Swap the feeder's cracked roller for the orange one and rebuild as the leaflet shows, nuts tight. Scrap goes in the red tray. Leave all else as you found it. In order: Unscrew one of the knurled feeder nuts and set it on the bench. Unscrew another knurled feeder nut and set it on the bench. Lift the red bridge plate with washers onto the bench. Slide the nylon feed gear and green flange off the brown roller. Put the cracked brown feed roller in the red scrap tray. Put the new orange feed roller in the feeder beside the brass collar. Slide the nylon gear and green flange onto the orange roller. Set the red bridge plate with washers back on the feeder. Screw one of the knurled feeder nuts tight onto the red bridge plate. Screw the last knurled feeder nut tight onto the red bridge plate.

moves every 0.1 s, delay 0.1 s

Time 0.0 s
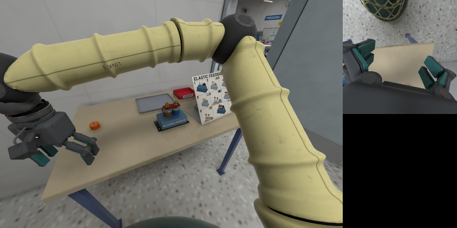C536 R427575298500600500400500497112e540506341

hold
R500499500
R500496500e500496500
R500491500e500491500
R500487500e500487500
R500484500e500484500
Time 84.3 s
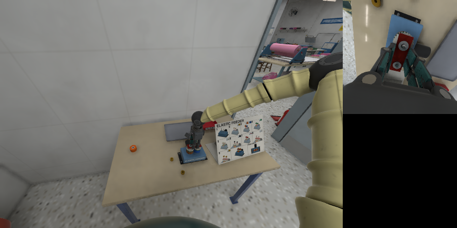C536 R540660381500600500482500598031e619525334

R499492500
R499485500
R499480500
R499480499
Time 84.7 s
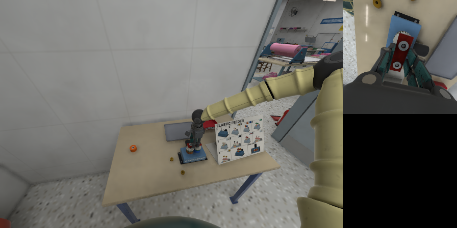C536 R540655381500600501482499598031e620523332

R500484496
R501490491
R503501482
R505511476
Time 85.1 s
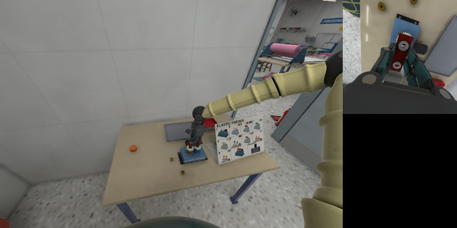C536 R540651377500600500482500598031e623520329

R505517474
R504520475
R503522477
R503521478
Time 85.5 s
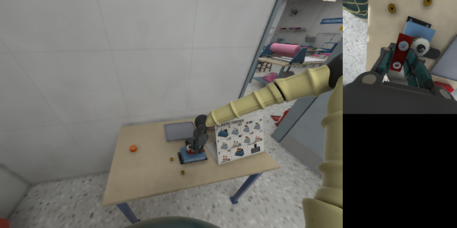C536 R542660366500600501482499598031e624522329

R503521479
R503521481
R503521483
R503521484
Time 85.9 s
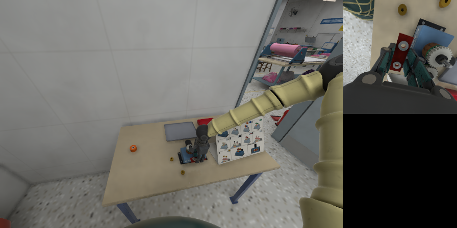C536 R544670358500600500482500598031e623525331

R502521485
R502521487
R502522490
R501522492
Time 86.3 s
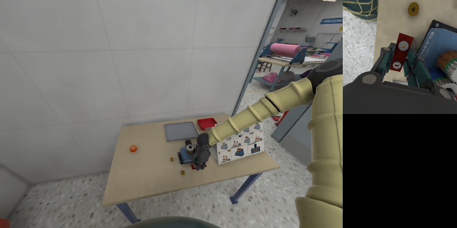C536 R545679352500600500482500598031e622531335

R501521494
R500520496
R500516498
R500512499
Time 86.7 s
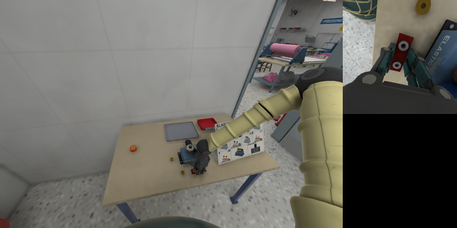C536 R545688351500600500482500598031e620537339

R500508499
R500505500
R499502500
hold
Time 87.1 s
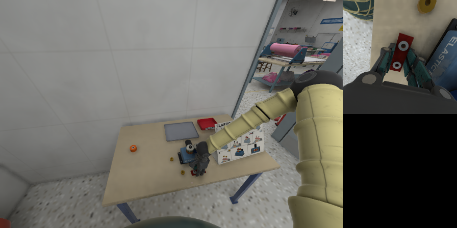C536 R545691350500600500482500598031e619539340

hold
hold
R500501500
R501502500
R500500500
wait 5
R500500500500500500510
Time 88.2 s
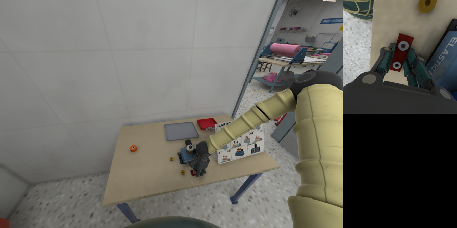C536 R545691351500600500482500598031e619540341

hold
hold
hold
R500499499
R500495499
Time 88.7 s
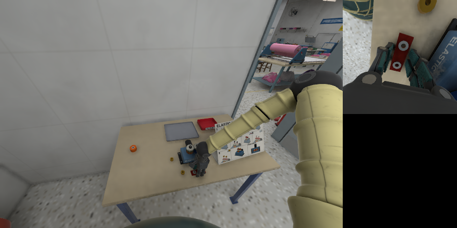C536 R545691350500600500482500598041e620540340

R500489500500500500526
R499478500
R499467501
R498457504
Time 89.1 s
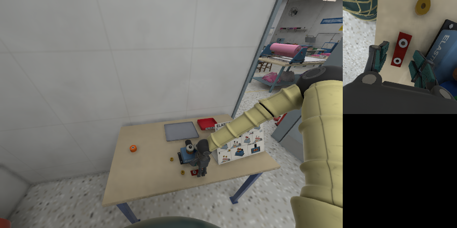C536 R545682351500600501482499598067e621532336

R496450507e508467477
R494448513e509470477
R491450520
R487456529
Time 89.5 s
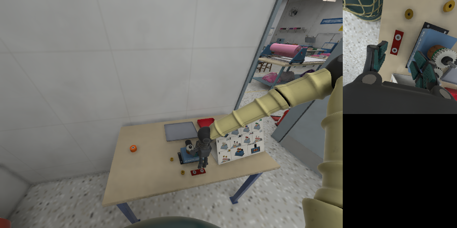C536 R543660356500600501482499598067e624519327

R483464537
R482476542
R482489543
R485503535
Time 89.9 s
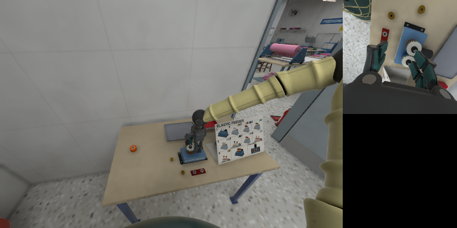C536 R536649373500600500482500598067e619517329

R490514523
R495521512
R498524504
R500526500
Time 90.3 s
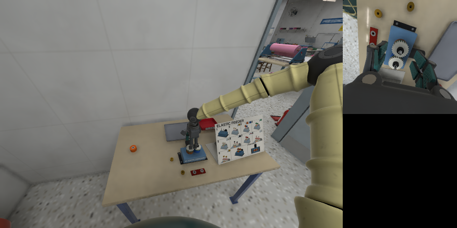C536 R533657380500600500482500598067e614522336

R500526499
R500522500
R499516500
R499509499
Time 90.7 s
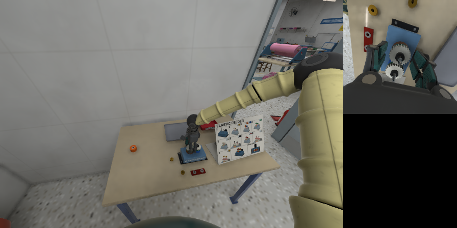C536 R533666380500600500482500598067e612527340

hold
hold
R500499500500499500462
hold
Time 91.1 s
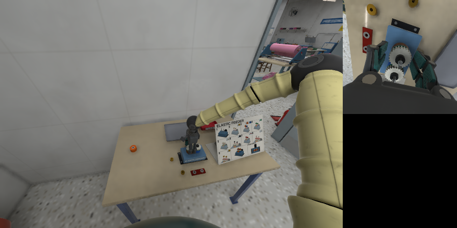C536 R533667380500600500481500598064e611528340

R500500500500500500500
hold
hold
hold
R499495500
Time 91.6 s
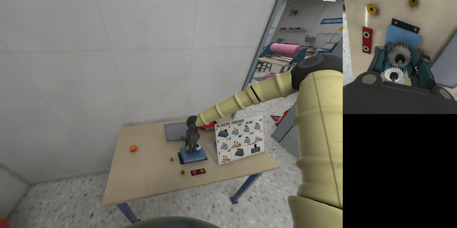C536 R533667380500600500481500598048e612528340

R499490500
R500488500
R500488500
R499488500
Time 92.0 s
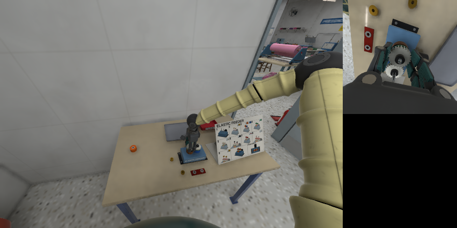C536 R533663380500600500481500598048e613525338

R499489500
R500494500
R500498500
hold
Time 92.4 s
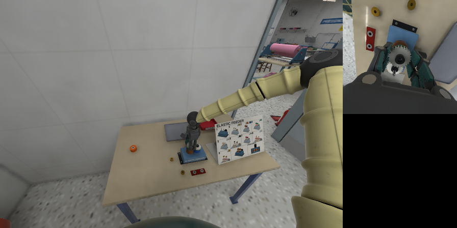C536 R533660380500600500481500598048e614524337

hold
R500493500
R500487499
R500484499
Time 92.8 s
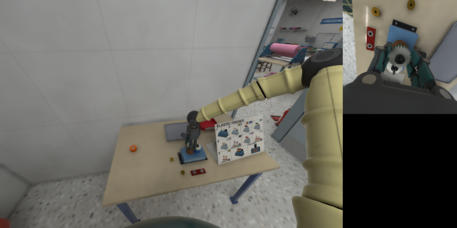C536 R533657380500600500481500598048e614523336

R501483500
R506482502
R514484503
R525492505
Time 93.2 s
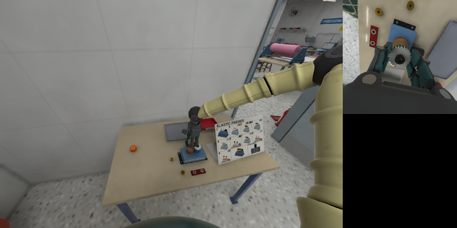C536 R536650381500600500481500598048e619520331

R531501505
R524509504
R512513503
R503509501
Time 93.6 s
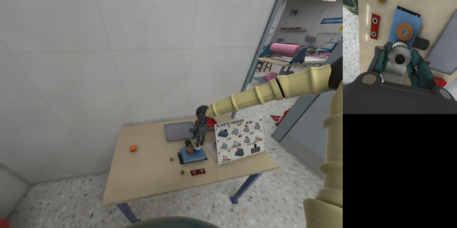C536 R546653383500600500481500598048e625523328

hold
hold
hold
hold
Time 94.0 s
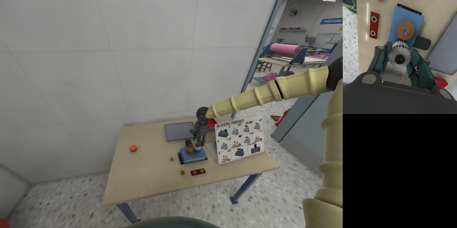C536 R546654383500600500481500598048e625523329

R499502500
R499504500
R499504500
R500504500
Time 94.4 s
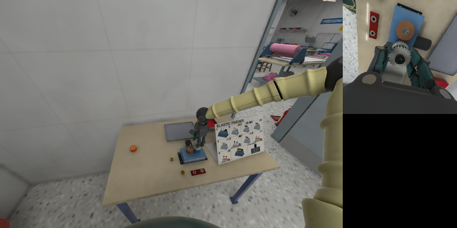C536 R546655383500600500481500598048e625524329

R500505500
R499505500
R499504499
R500504499
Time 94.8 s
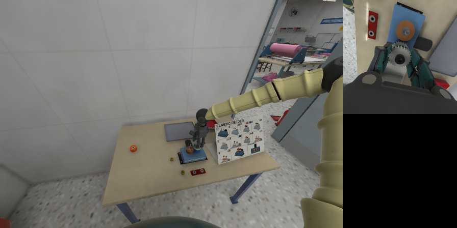C536 R546657383500600500481500598048e625525330

R500505499e497500502
R500505500
R499505500
R499505500
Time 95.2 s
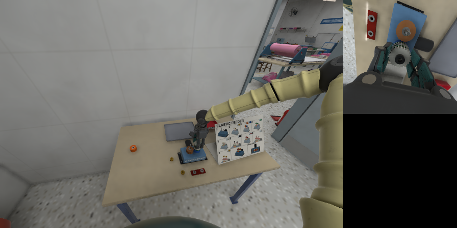C536 R546659383500600500481500598048e624525331

R500505500
R500504500
hold
hold
R500500500
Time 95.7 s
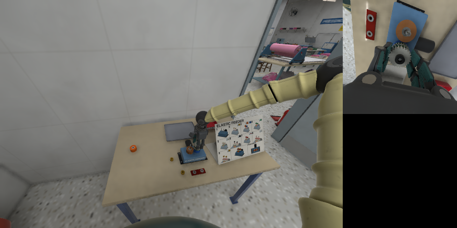C536 R546661383500600500481500598048e623526332

hold
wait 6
R500500500500500500520
hold
hold
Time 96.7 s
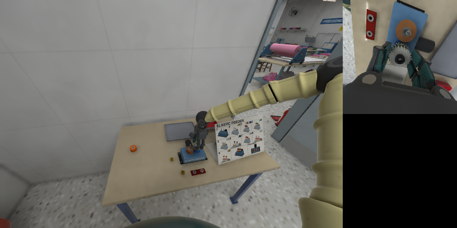C536 R547661383500600500481500598068e623526332

hold
R498500499
R493504498
R489509497
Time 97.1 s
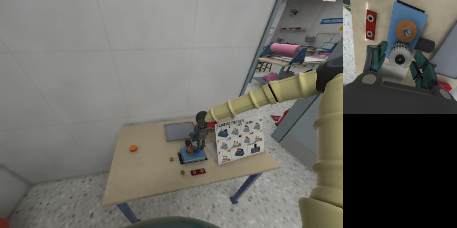C536 R545662382500600500481500598068e622526333

R484512497
R481514496
R480515496
R482513496
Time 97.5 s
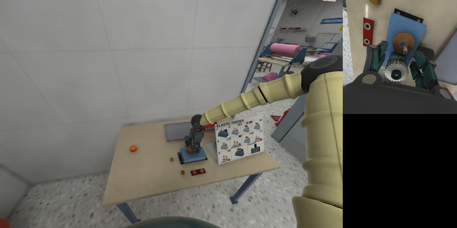C536 R538668381500600500481500598068e615529338

R485511497
R489507498
R495503499
hold
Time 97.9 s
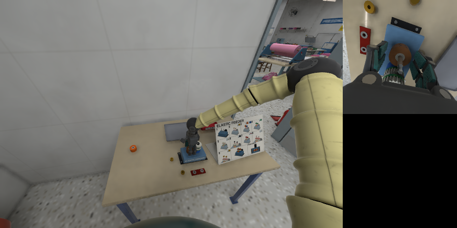C536 R533671380500600500481500598068e611530342

R500500499500500500462
hold
hold
hold
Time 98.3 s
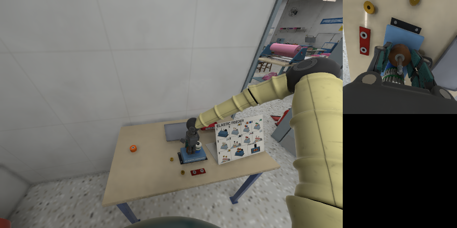C536 R533671380500600500481500598048e611530342

hold
hold
R500493500
R500486500
R499481500
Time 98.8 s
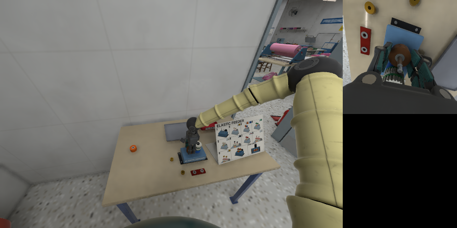C536 R533669380500600500481500598048e612529340

R499478500
R500478500
R500478500
R500478500
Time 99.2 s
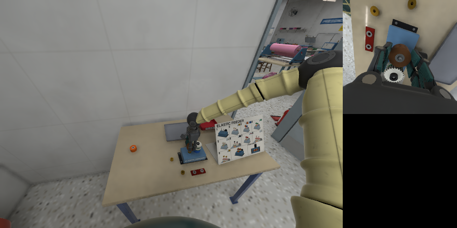C536 R533659380500600500481500598048e614524336

R500479500
R499480500
R500481500
R502480503
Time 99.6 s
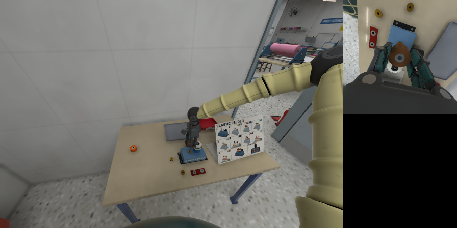C536 R533650380500600500481500598048e616520333

R505479509
R512483521
R518490533
R523499541
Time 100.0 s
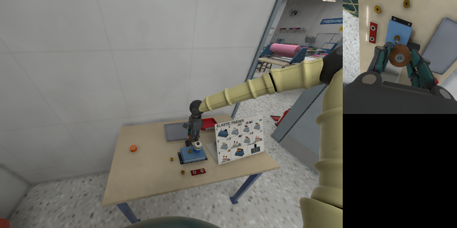C536 R538643389500600500481500598048e620520330

R527507546
R528511547
R527514546
R526516546e496520513
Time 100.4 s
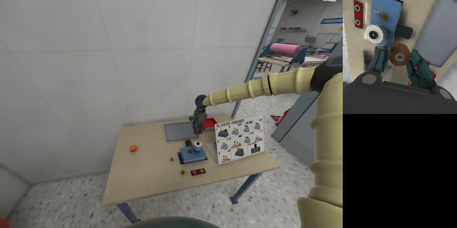C536 R550647409500600499481501598048e622529334

R526518546e494521514
R526518546
R527519545
R527520545
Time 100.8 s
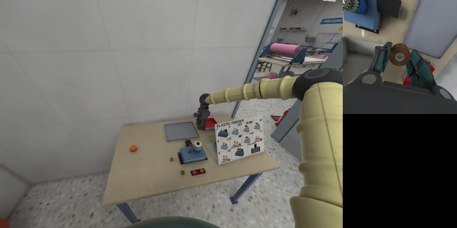C536 R562655429500600499481501598048e620540341

R526521545
R525521544
R525521544
R525521545
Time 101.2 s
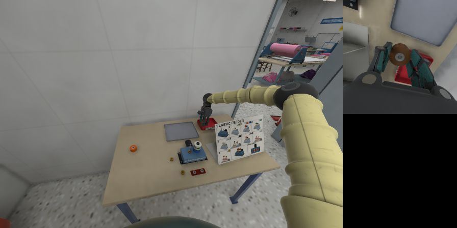C536 R574665449499600499481501598048e614555348

R524521544
R522520540
R519517534
R513512524
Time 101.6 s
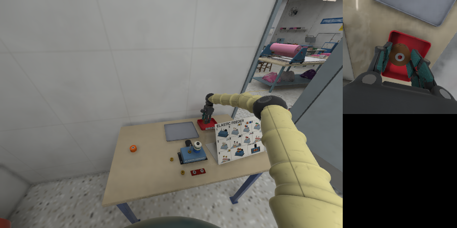C536 R584673466499600499481501598048e603573355

R508507515
R503503507
hold
hold
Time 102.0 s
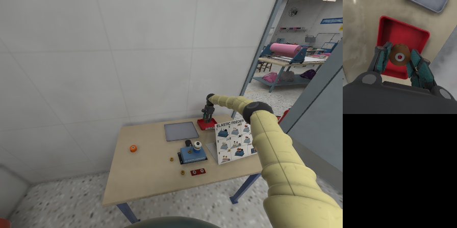C536 R587676471500600500481500598048e599578357

hold
R499499500
hold
R498502500
R497507499
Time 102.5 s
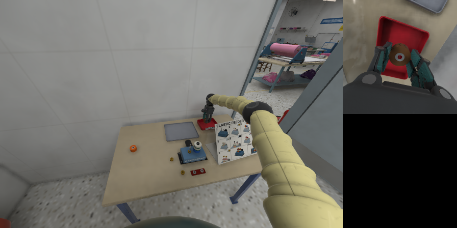C536 R586676471500600500481500598048e599579357

R496513498
R497516499
R498517500
R499517500
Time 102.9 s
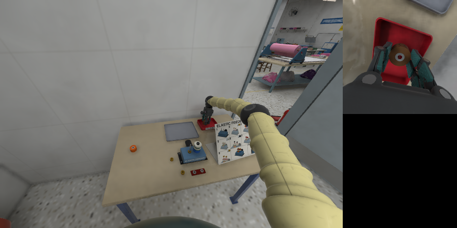C536 R585683470500600500481500598048e597583358

R500514499
R500508499
R499505499
R499506500
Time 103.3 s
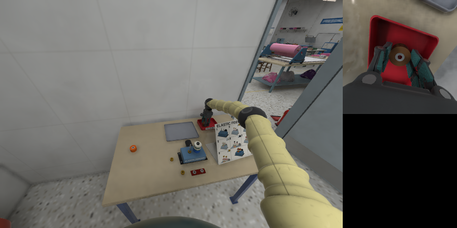C536 R585687471500600501481499598048e596586359

R499507500
hold
hold
R500501501
hold
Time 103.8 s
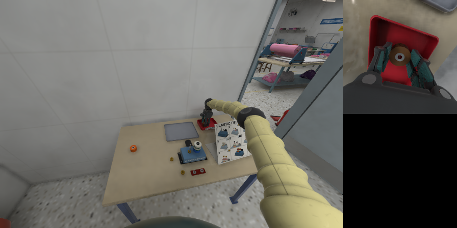C536 R585687471500600501481499598048e596586359

hold
hold
R499499500
hold
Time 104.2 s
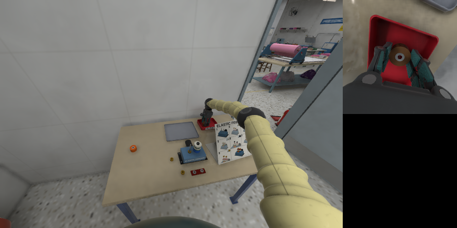C536 R585687471500600501481499598048e596586358

hold
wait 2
R500499499500500500512
hold
hold
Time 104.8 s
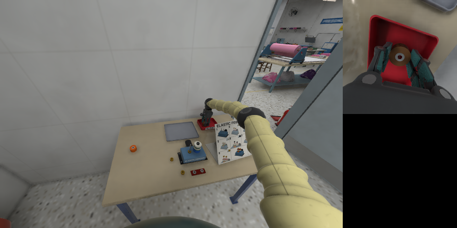C536 R585687471500600501481499598053e596586358

R499500500
R499499500
R499498498
R500492498
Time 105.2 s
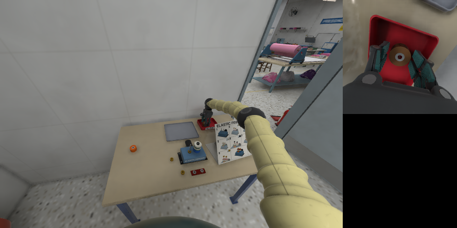C536 R585686471500600500481500598060e596586358

R500483498
R495475497500501500520
R487472494
R475475489
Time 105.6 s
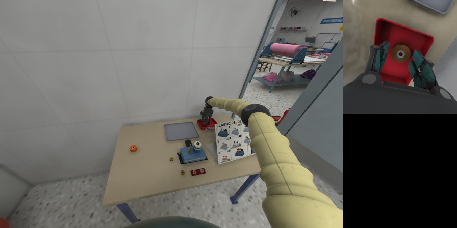C536 R584678470500600501482499598068e600577357

R462479484
R453485480
R449490478
R448494478e490479501
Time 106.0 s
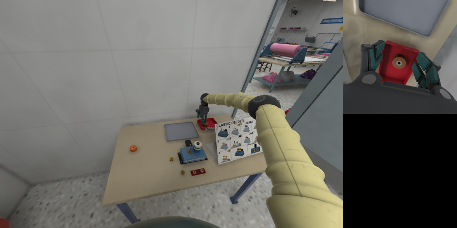C536 R567671462500600501482499598080e601566356

R448496478e486480502
R447497478
R447499477
R447500477
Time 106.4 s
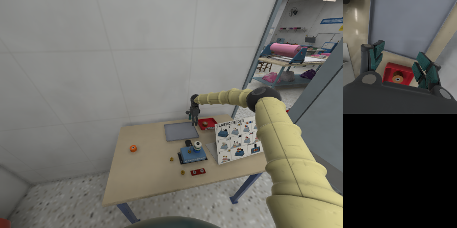C536 R544669453500600501482499598080e594558357

R448501477
R448501477
R448501478
R448502478e472493505
